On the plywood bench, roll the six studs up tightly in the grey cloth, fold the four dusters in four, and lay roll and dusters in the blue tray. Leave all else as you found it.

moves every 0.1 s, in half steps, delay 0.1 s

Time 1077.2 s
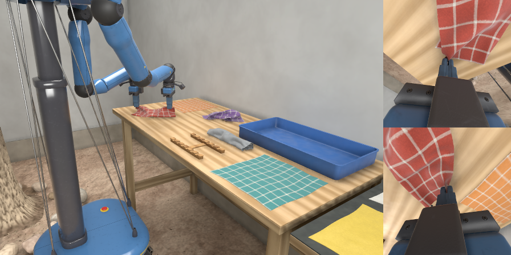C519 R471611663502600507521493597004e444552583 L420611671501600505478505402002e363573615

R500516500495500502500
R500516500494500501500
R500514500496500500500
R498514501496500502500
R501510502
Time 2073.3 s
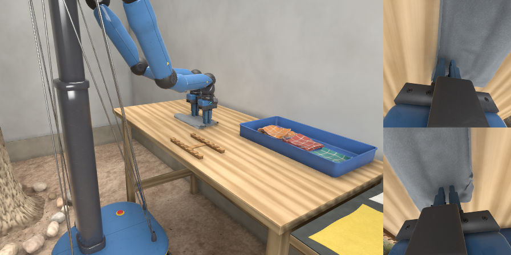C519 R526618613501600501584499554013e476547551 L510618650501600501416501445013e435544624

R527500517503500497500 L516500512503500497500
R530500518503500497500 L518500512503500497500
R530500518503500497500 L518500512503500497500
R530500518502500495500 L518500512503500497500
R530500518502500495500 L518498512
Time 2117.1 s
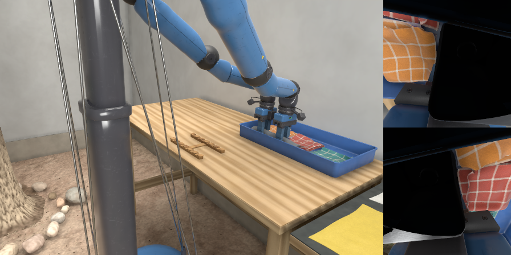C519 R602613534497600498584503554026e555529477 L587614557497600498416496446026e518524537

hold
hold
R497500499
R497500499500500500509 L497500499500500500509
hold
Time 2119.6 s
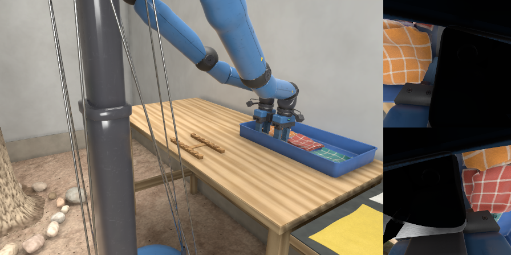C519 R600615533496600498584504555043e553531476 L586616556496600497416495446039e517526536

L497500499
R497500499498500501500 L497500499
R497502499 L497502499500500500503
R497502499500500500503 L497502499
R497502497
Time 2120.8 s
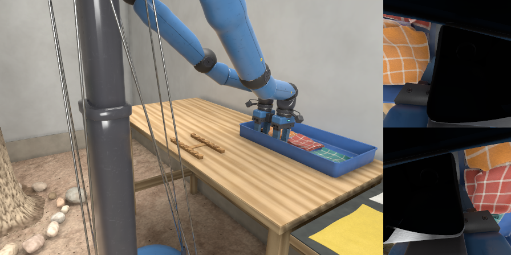C519 R600616532496600497584505555046e553531476 L585616555496600497416495446045e516527536

hold
R500502500
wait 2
L499500498500500500503
R499500498499500503503
L500500500500500500504
R500500500500500500500
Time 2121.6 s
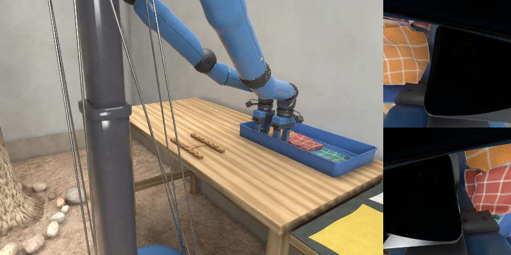C519 R600616532495600497584506555046e554531476 L585616555496600497416495446045e516527536

hold
L500500500
R500498500
hold
hold
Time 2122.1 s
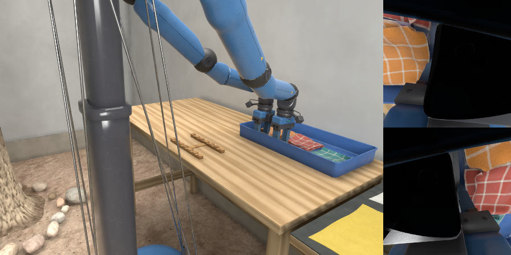C519 R600616532495600497584506555049e554531476 L585616555496600497416495446049e516527536

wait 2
L500498500
R500498500
R500496500 L500496500
R500496500 L500494500
R500494500 L500494500
R500492500 L500494500
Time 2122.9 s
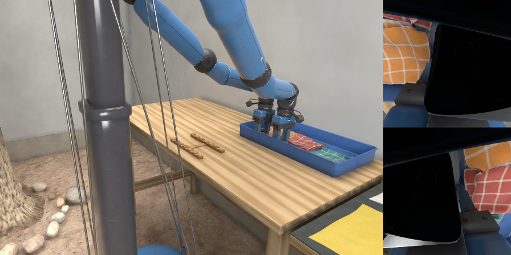C519 R600615532495600497584506555049e554531476 L585615555496600497416495446049e516527536

R500492500 L500492500
R500492500 L500490500
R500490500 L500490500
R500488500 L500488500
R500488500 L498488501
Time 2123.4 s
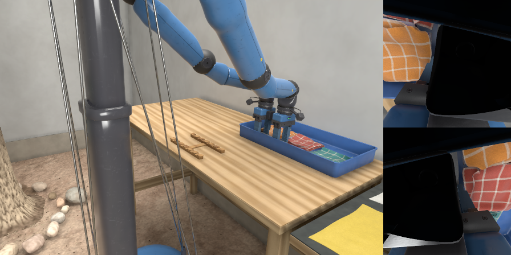C519 R600613532495600497584506555049e553531476 L585613555496600497416495446049e515528536

R500486500 L500488500
R500488500 L500488500
R501488502 L500488500
R500486500 L500488500
R500486500 L500484500
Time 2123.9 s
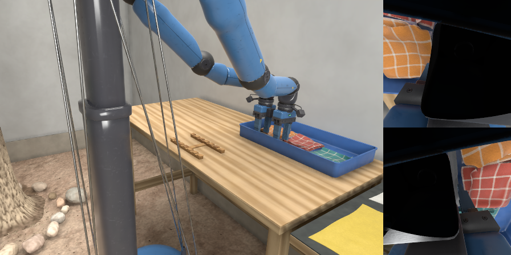C519 R600610532495600497584505555049e552532475 L585610555496600497416495446049e514530535

R502484499501500497500 L500482500
R500480500 L500480500501500497500
R500478500501500497500 L500478500
R501478502503500497500 L501478502501500497500
R501480502 L503478501503500497500
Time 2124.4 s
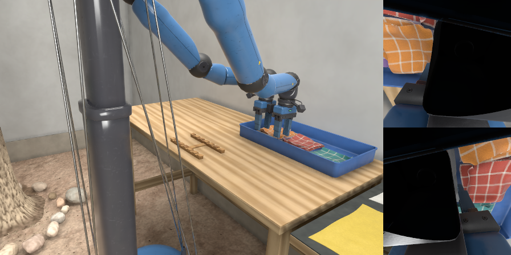C519 R600604532497600498584503555049e551534473 L585604556498600498416497446049e511532535

R501480502501500497500 L500482500
R503482501501500497500 L502484499501500497500
R500488500502500499500 L503486501
R500490500502500499500 L500490500502498499500
hold
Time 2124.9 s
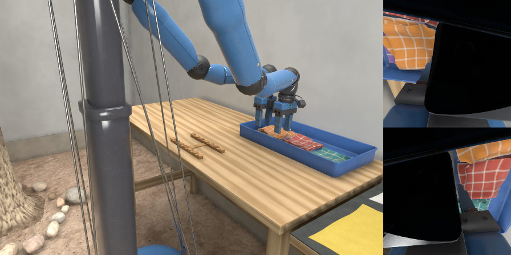C519 R601600533499600500584501555049e550536472 L586600556500600499416499445049e510534534

hold
R499500498500500500503
R503500497503500501500 L499496503
R505498491505500502504 L495494504499500498503
R507498486509500505500 L493494503501500497500
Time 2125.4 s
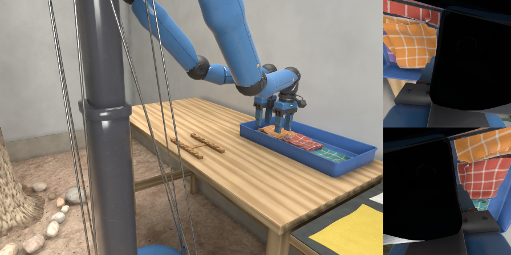C519 R601600532499600501584500555049e550536471 L586599556500600500417500445049e509534534

R508498483511500506507 L491492504502500499504
R512496482511500506500 L489488505502502499500
R513496479514500507504 L490488507501500497500
R514498477515500509500 L488488507503500497500
R514496477515500509503 L488486507503500497504
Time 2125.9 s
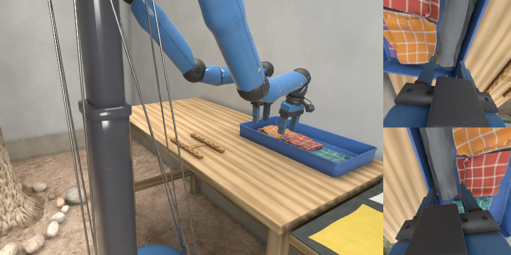C519 R604599527493599513584499555060e550539465 L583597558502600501417503445053e506537534

R515496474517500508500 L486486508
R517496473519500509504 L486486508501500497500
R518496472519500509500 L487486510503500497500
R518496470517502510504 L485486511503500497505
R516496471517502510500 L484484509
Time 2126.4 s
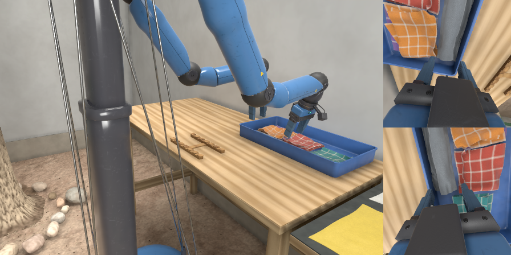C519 R609598520485594529584497554071e552542457 L579593560505600503417506445062e501540533

R517494473519500509504 L484484509501500497500
R517496473519500509500 L486486508503500497500
R516496471517500510504 L486486508503500497504
R517496473517500510500 L486486508
R516496476517500508500 L486488508501500497500
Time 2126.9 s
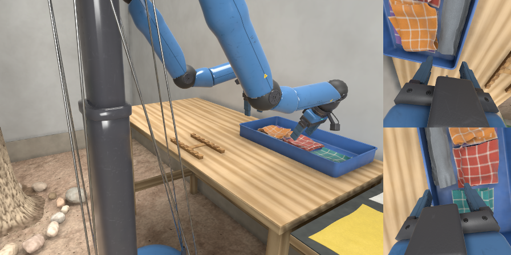C519 R613597512476586545585495553079e555542450 L575589563509599505417510445066e496543533

R514496477515500509500 L491488508503500497500
R513496479514500507505 L490488507503500497503
R512496482513500505500 L490490507
R510498483511500506500 L492492506
R507498486509500505500 L493492503502500499500
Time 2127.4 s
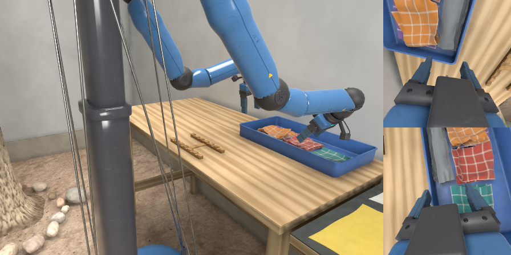C519 R617596506471577556585494553084e559541446 L573586565511599507417513446069e493545533

R507498490506500504500 L495494502
R502498495 L496496502
hold
hold
R500500500
hold
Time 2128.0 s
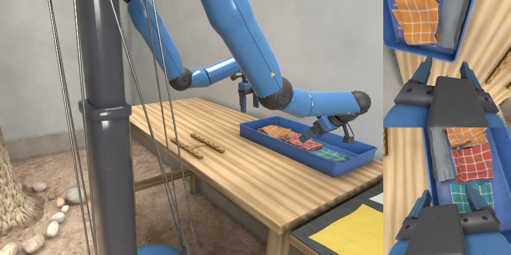C519 R618596505469574559585494552084e561540445 L571585565511599508417514446069e492545533

hold
R495500504497500497500 L503500497
R490500511492500497500 L504502494498500501503
R485500515489500496500 L506504493
R484500518488500492500 L508504492499500503504
R484500518485500491500 L509504490499500503500
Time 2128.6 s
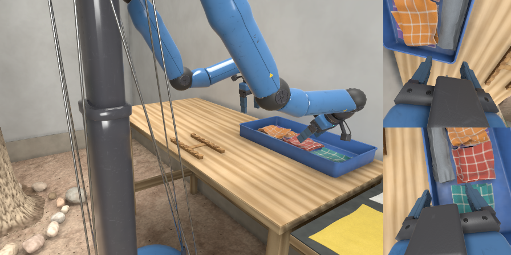C519 R616596507471578555585495553084e559541446 L572585564511599507417513446069e493545533

R482500519483500492500 L508506488497500503506
R481500521483500492500 L508508488
R478502525483500490500 L510508487499500503508
R478502525483500490500 L510508487497500503500
R478500525483500490500 L509508485
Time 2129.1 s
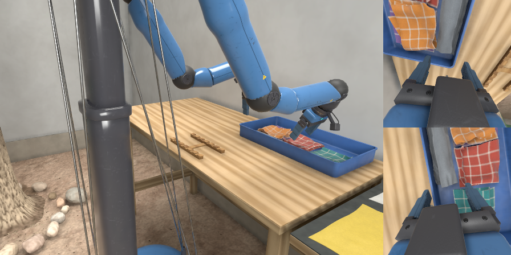C519 R611596512478588542585496553084e554543450 L575587561508600505417510445077e496543532

R476500526481500491500 L511510484497500503500
R476502526480500489500 L511512484497500503503
R478502525480500489500 L510512487499500503500
R478502525481500491500 L510512487499500503500
R478500525483498490500 L510512487497500503500
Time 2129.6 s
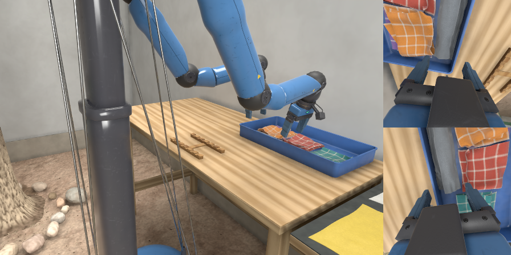C519 R605597519487596525584497554084e549544456 L578591557505600503416506445080e499542532

R480502524483498492500 L510512487497502503503
R481502521483500492500 L510512487
R482502519485500491503 L509512490498500501500
R484502518488500492500 L507512490
R486502517489500494500 L505512491499500503500
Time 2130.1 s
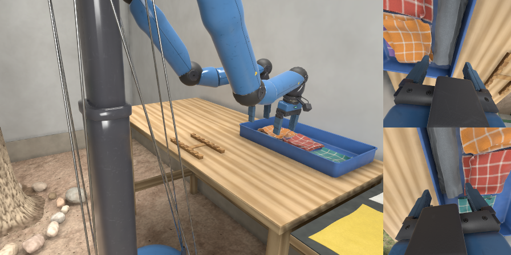C519 R600598525494599511584499555084e547542463 L580594554502600501416503446083e502540532

R486504513489500494500 L506514493499500503500
R489504509491500495503 L506512493498500501503
R494504507495500498500 L502512495
R497504503497500499500 L501514497
R497504503 L501514497
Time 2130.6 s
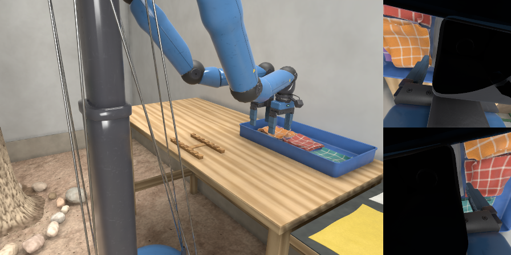C519 R597599529500600501584500555087e545540467 L582598552501600500416500446086e504538531

R498508501 L500512500
R500510500 L500514500
R500514500 L500516500
R500516500 L500518500
R499518498 L498518501
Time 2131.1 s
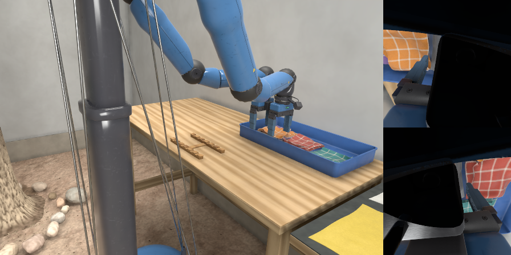C519 R596601530500600500584500555087e545540468 L582602552501600500416500446086e505538531

R499518498 L500516500
R500518500 L499518498
R498520501 L499518498
R498520501 L500516500
R500520500 L500516500
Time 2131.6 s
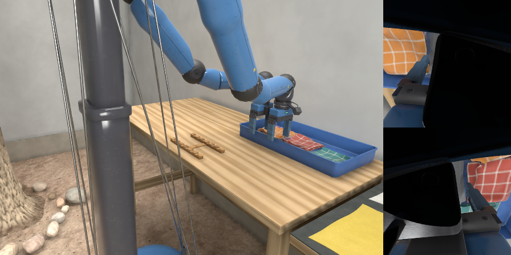C519 R596607529500600500584500555087e546540468 L582607552501600500416500446086e505538532

R500518500 L500516500
R499516498 L500514500
R500514500 L500512500
R500512500 L500512500
R500510500 L500512500
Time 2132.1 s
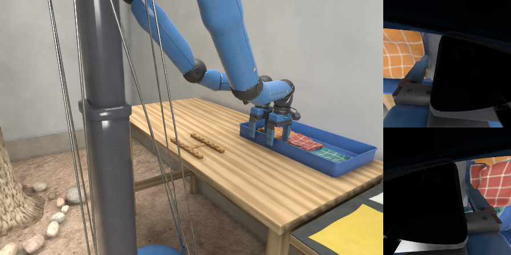C519 R596612529500600500584500555087e546539469 L582612552501600500416500446086e506537532

R500512500 L500512500
R500510500 L499512498
R500510500 L500510500
R500508500 L498508501
R500506500 L500506500
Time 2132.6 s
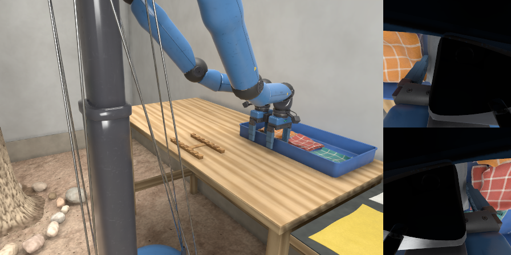C519 R596615529500600500584500555087e547539469 L582615552501600500416500446086e507536532

R500504500 L499506498
hold
hold
hold
R497500499
hold
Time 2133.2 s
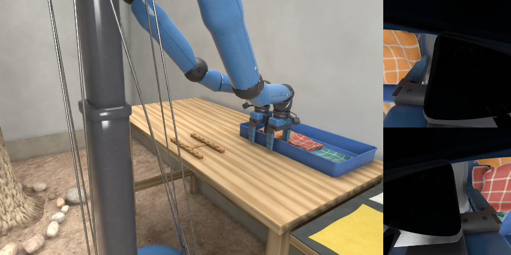C519 R596616530500600501584500555087e547539469 L582616552501600500416500446086e507536532

R497500499
R497500499 L497500499
R497500497 L495500498
R496500495 L494498496
R496500495 L497498497
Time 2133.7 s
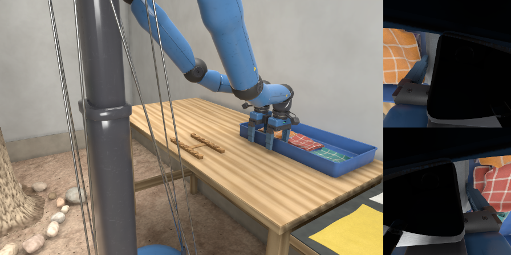C519 R596616529500600501584500555087e546539469 L581617551501600500416500446086e507536532

R495500498 L497500497
R495500498 L497500497
R494498496 L497498497
L495498498
R497498497 L494498496
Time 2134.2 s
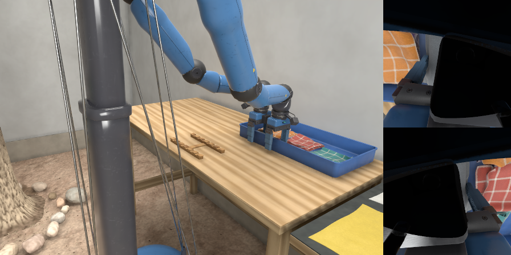C519 R595616529500600501584500555087e545540468 L581616551501600500416501446086e505538531

R497498497
R494498496 L497498497
L495498498
R497498497 L495498498
R497496497 L497498497
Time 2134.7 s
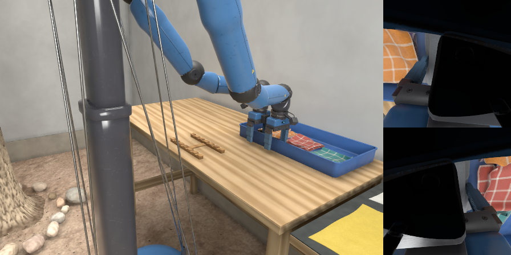C519 R594616528500600501584500555087e544541467 L580616550501600500416501446086e504539531

R495498498 L497496497
R495498498 L497496497
R496498495 L497498497
R497498497 L495498498
R497496497 L495496498
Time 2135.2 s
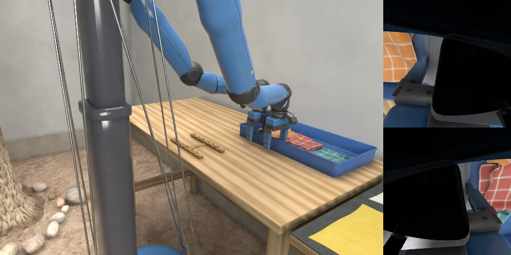C519 R593615527500600501584500555087e543542466 L579615550501600500416501446086e503540530

L497496497
R497498499 L497498497
R497498499 L497498499
R497496497 L497498499
hold
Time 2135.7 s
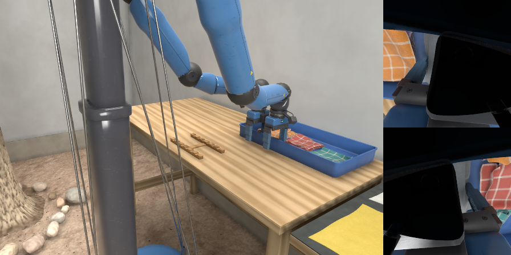C519 R592615527500600501584500555087e543542465 L578615549501600500416501446086e502540530

R497498499 L499498498
L497496499
hold
hold
hold
hold
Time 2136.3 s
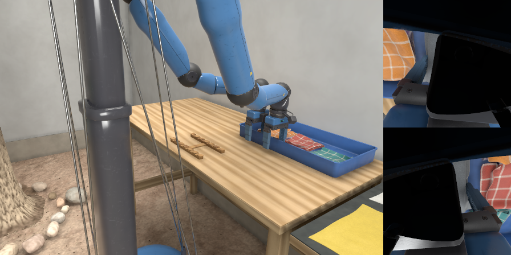C519 R592614527500600501584500555087e542543465 L578614549501600500416500446086e501541530

R499498498
R497498497 L499498498
L497498497
hold
R497498499
L497500499
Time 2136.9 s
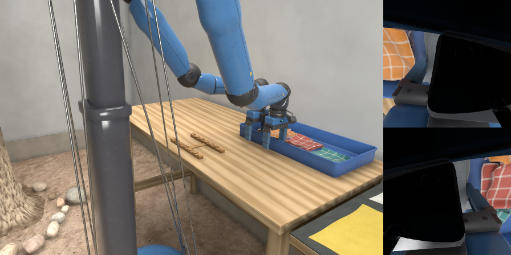C519 R592614526500600501584500555087e542543465 L577614549501600500416501446086e501541530

R497500499
hold
hold
hold
R500498500
L502500499
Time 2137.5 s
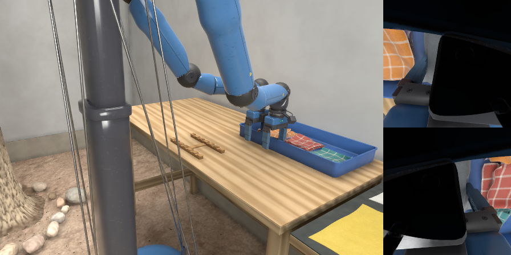C519 R591614526500600501584500555087e542543464 L577614549501600500416500446086e500541530

R503500501 L503498501
R503500503 L503498501
R503498503 L503498503
R503498501 L503500503
R504500500 L503498503
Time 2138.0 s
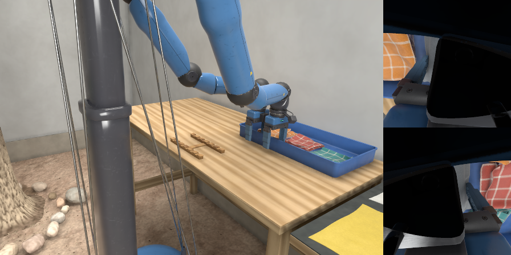C519 R592614527500600500584500555087e542543465 L578614549501600500416500446086e501541530

R505500502 L505498502
R504498505 L505498502
R504498505 L503500503
R503498503 L503500503
R503498501 L503498503
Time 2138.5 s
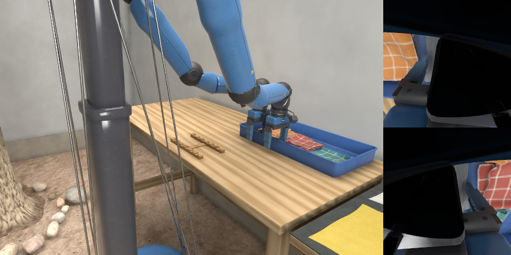C519 R593614528500600500584500555087e544542466 L579614550501600500416500446086e503540530

R503498501 L503498503
R503498501 L503498501
R503498501 L503496501
R503496501 L503494501
R503492503 L503490501
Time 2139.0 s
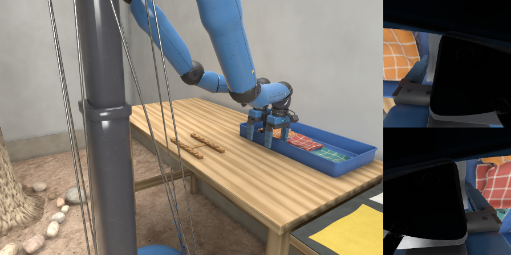C519 R594614528500600500584500555087e544541467 L580614550501600500416500446086e504539531

R503488503 L503488501
R501484502 L501486502
R500482500 L501484502
R500484500 L500482500
R500484500 L500482500
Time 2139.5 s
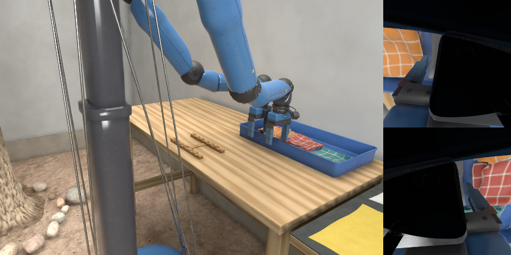C519 R595610528500600501584500555087e544541467 L581610551501600500416501446086e504539531

R500482500 L500482500
R500480500 L500482500
R500476500 L500480500
R500476500 L500478500
R500476500 L500476500
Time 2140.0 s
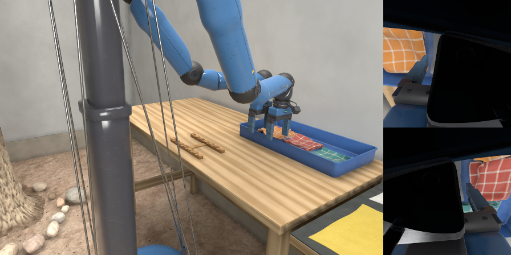C519 R595605529500600501584500555087e544541467 L581605551501600500416501446086e503539531

R500476500 L499478498
R499480498 L499478498
R500486500 L500480500
R501490497 L499482503
R505492496503500501500 L497484503
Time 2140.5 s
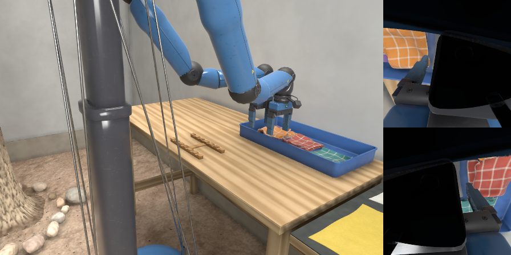C519 R595599528500600500584500555087e544541466 L581599551501600500416500446086e503539531

R507494490506500504500 L495482504
R510494487511500506500 L494482507502500499500
R514496481514500507500 L493482510
R519496479515500509500 L492484512501500497500
R520496476517500510500 L491482515503500497500
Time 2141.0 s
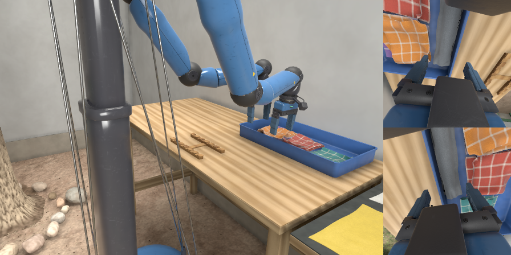C519 R598598525495599509584499555087e545543463 L579594553502600501416502446086e502540531

R521494473519500509500 L489484516503500497500
R523496473522500510500 L490484517503500497500
R525496472523500512500 L488484518503500497500
R525498467523500512500 L488484518503500497500
R525498467523500512500 L488486518503500497500
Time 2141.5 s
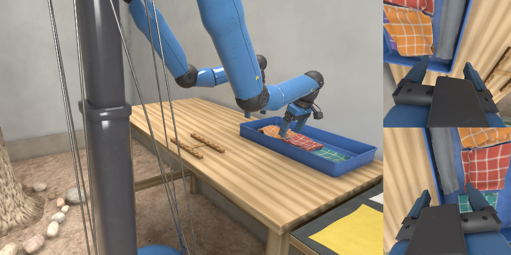C519 R604597517485595529584497554087e548545455 L576589558505600503416506446086e498542532

R526496469523500512500 L488488518502500495500
R527496471523500512500 L488488516502500495500
R523498473523500512500 L489488516503500497500
R521498473520502511500 L490490517503500497500
R521498473517502510500 L491492515
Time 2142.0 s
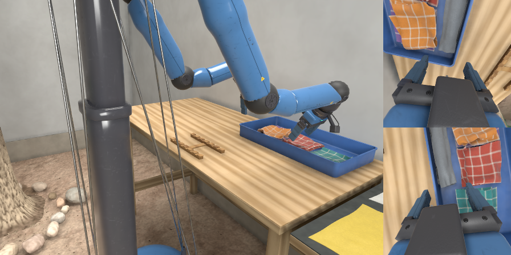C519 R611596509475584548584495553087e553544448 L573586562510599506416511446086e494544533

R518498477517500510500 L492492512501500497500
R515498480517500508500 L492494512503500497500
R512498484513500505500 L493494510
R507498490 L496496506
hold
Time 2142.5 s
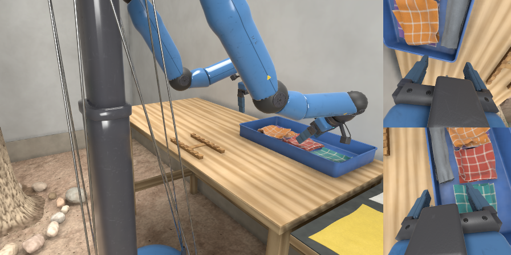C519 R615596504469574559585493552087e558542444 L571585566512599507417514446086e492545533

L500500500
hold
R500500500
hold
R497498499 L497498497
R489494496497500497500 L491498495
R483492492493500494500 L484496494501500497500
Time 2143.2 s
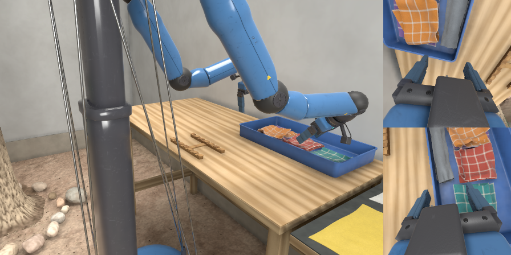C519 R615596503469574559585493552087e558542443 L571584565512599507417514446086e492545533

R478490490492502492500 L479494492
R473486488492502491500 L475492489501500497500
R470484487491502489500 L472492486
R468484486488502488500 L469492485502500499500
R465484485488502488500 L469492483503500497500
